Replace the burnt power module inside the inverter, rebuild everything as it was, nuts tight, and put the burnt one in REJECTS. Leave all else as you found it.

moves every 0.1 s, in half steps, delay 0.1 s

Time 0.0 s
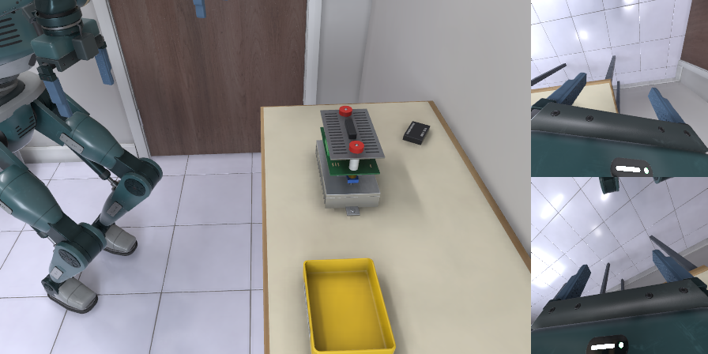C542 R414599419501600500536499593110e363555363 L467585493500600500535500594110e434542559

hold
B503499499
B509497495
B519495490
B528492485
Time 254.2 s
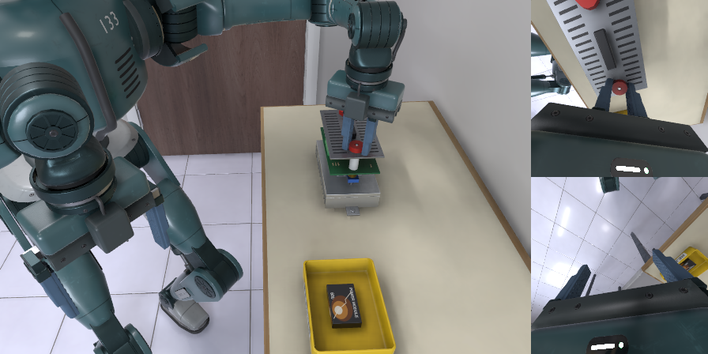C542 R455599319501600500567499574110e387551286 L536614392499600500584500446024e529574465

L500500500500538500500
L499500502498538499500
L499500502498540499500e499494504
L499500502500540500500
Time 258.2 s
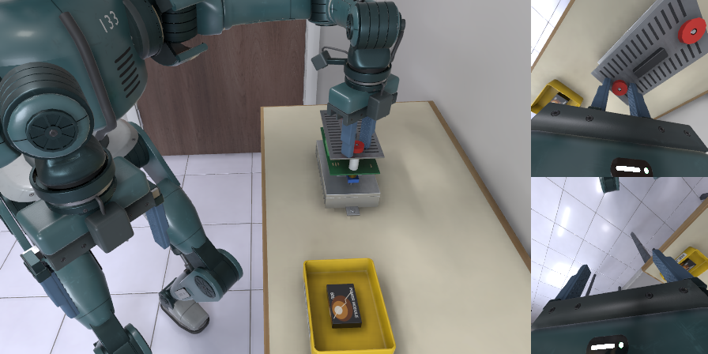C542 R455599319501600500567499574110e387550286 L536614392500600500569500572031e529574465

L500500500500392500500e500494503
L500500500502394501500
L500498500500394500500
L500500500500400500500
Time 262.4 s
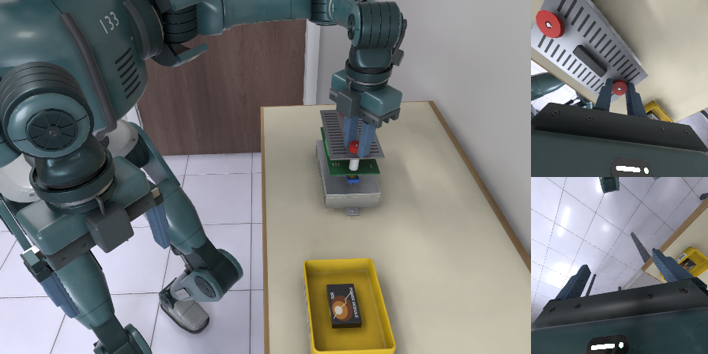C542 R455599319501600500567499574110e387551286 L536614392500600500554500416024e529574465

L498500499499536502500
L498500499499550502500
L498500499500556500500
L498500499498556499500
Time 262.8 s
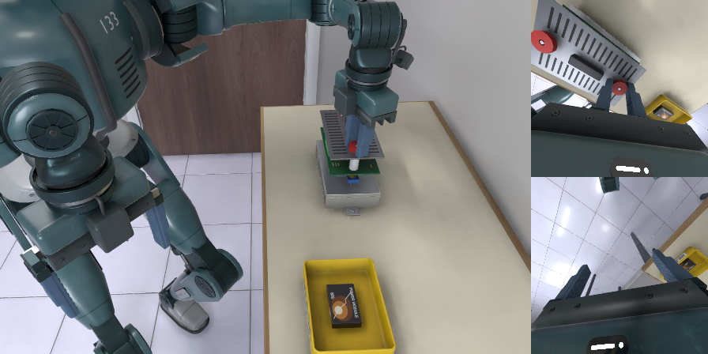C542 R455599319501600500567499574110e387551286 L536614392500600500530500404024e529574465

L498500499498542499500
L499500502500530500500
L500500500500524500500
L500500500500522500500
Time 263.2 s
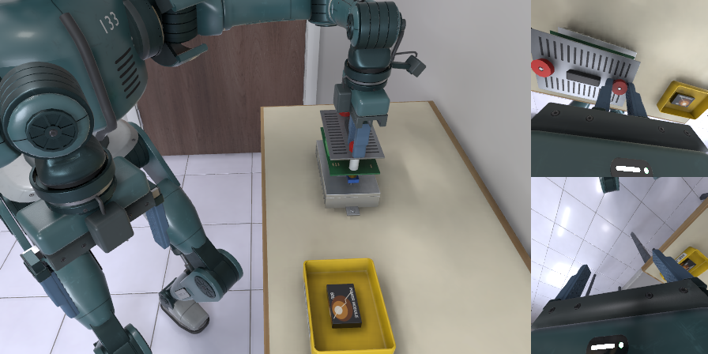C542 R455599319501600500567499574110e387551286 L536614392500600500504500400024e529574465

L500500500500520500500
L500500500500524500500
L500500500500536500500
L500500500500548500500
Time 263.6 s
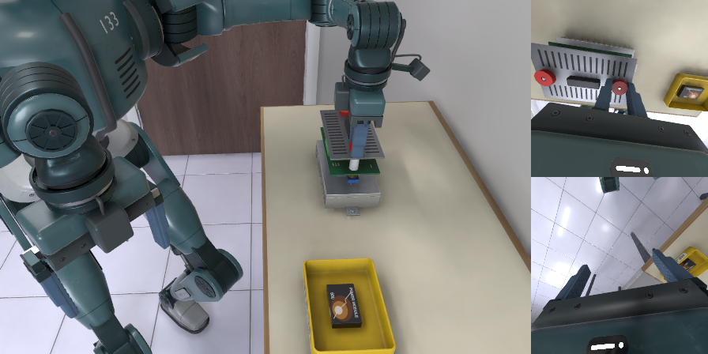C542 R455599319501600500567499574110e387551286 L536614392500600500488500401025e529575465

L500500500500554500500e500494500
L500500500500556500500
L500500500498556499500
L500500500500554500500
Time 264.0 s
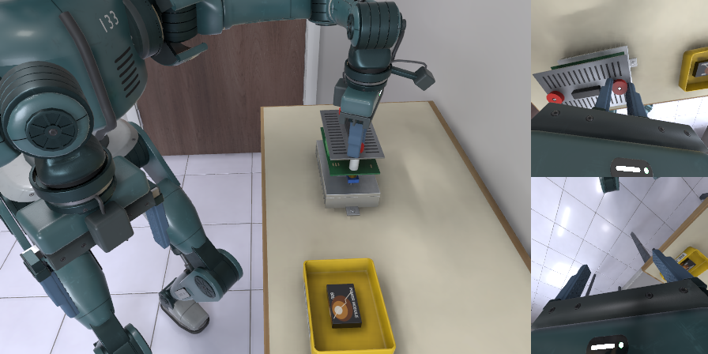C542 R455599319501600500567499574110e387550286 L536614392500600500451500413023e529574466

L500500500500556500500
L500500500500556500500
L500500500500544500500
L500500500500530500500
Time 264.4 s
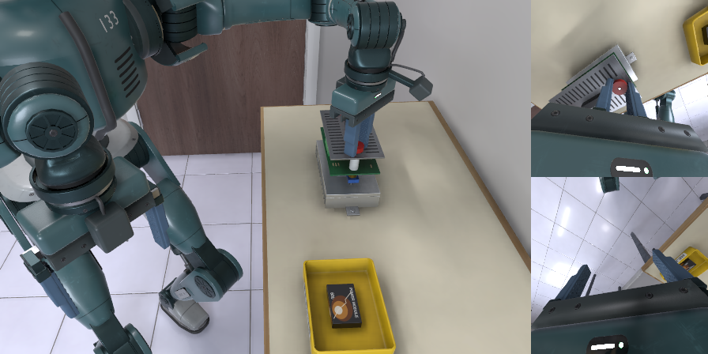C542 R455599319501600500567499574110e387550286 L536614392500600500423500436023e529574465

L500500500500490500500
hold
hold
hold
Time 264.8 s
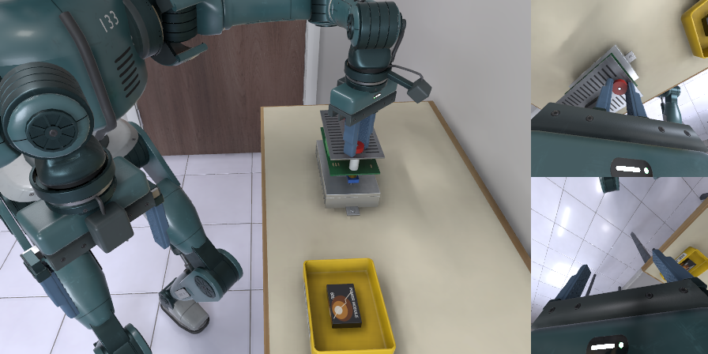C542 R455599319501600500567499574110e387550286 L536614392500600500423500436023e529574465

hold
L500500500500496500537
hold
hold
hold
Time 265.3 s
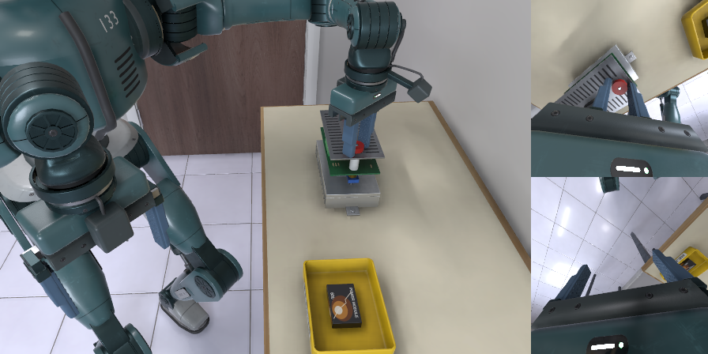C542 R455599319501600500567499574110e387550286 L536614392500600500424500435038e529574465

hold
hold
hold
hold
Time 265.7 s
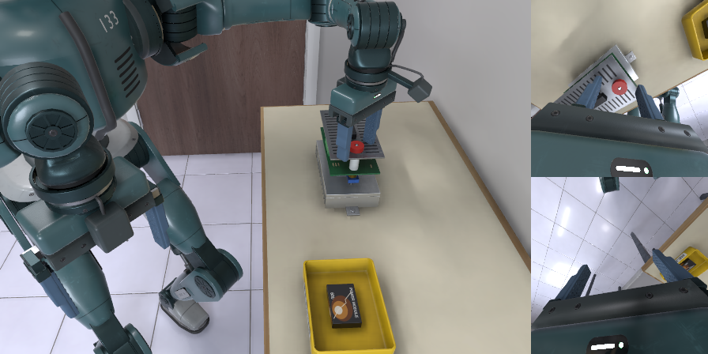C542 R455599319501600500567499574110e387550286 L536614392500600500425500434060e529574465

L500490500
L500472500
L495454516500496500500
L484444549500488500500
L474442579500478500500
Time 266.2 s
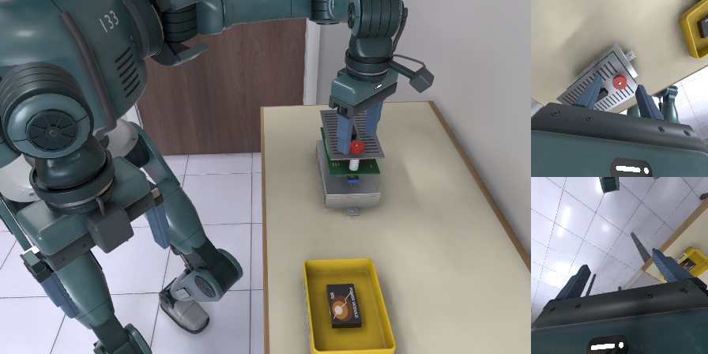C542 R455599319501600500567499574110e387550286 L535607395500600500426500433060e528572468

L468444603500472500500
L465450613500470500500
L461454618500468500500
L464466607502470501500
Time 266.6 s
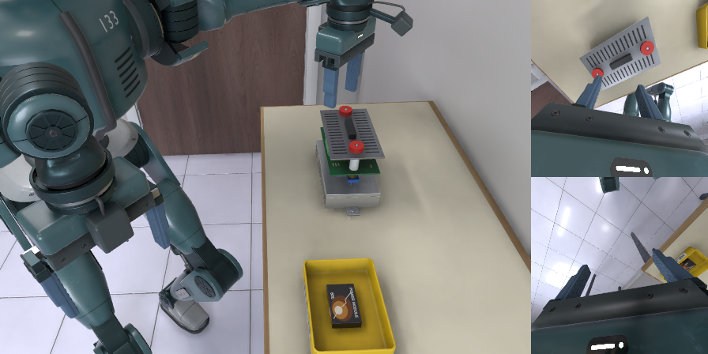C542 R455599319501600500567499574110e387550286 L528595416501600500441500419060e518568489

L471484583500478503500
L483496553500486503500
L493500525502492501500
hold
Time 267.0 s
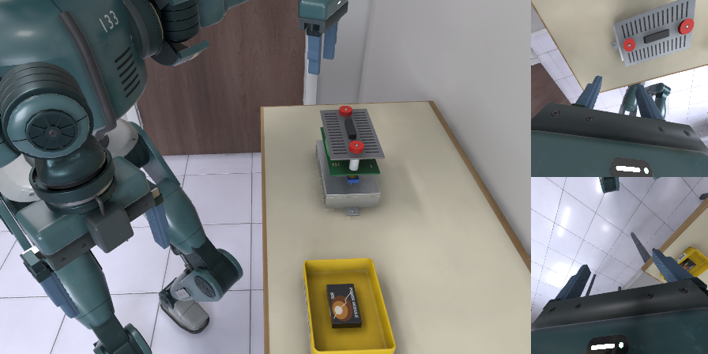C542 R455599319501600500567499574110e387550286 L523592432500600499454499411060e509567500

L500500500
hold
hold
hold
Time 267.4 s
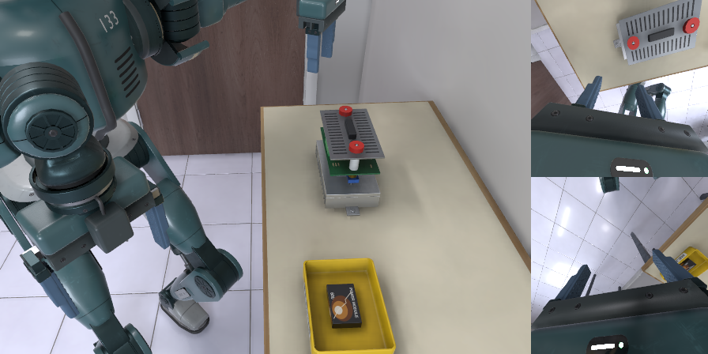C542 R455599319501600500567499574110e387550286 L523592432500600500454500411060e510567500

hold
hold
hold
hold
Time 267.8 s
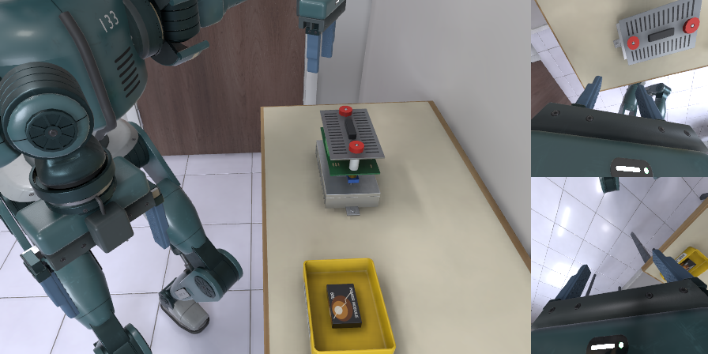C542 R455599319501600500567499574110e387550286 L523592432500600500454500411060e510567500

hold
hold
hold
hold
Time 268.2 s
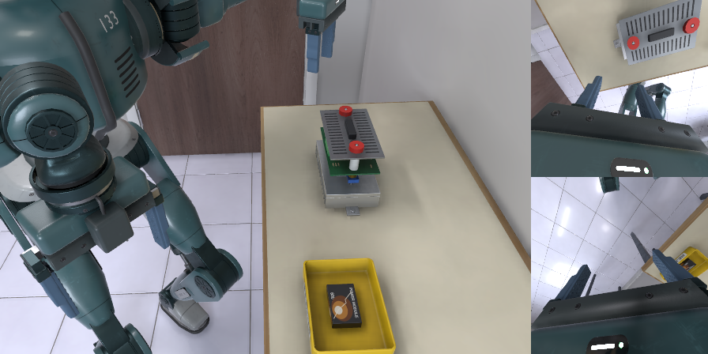C542 R455599319501600500567499574110e387550286 L523592432500600500454500411060e510567500

done
